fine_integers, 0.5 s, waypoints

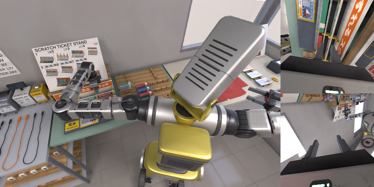R 292 -356 295, 37 93 0, -93 37 -1, 60. L 279 543 158, 1 1 -100, 86 51 1, 22. Base. Camera -286 97 852, 64 16 -75, 20 -98 -3
29228,-35586,29523,-9282,13625,9204,6038,27854,54263,15842,15493,27289,125,2241,0,0,0

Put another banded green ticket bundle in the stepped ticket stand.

29231,-35594,29504,-9280,13626,9205,6039,37975,39998,15133,15721,27153,-6,2241,-3,-1,0
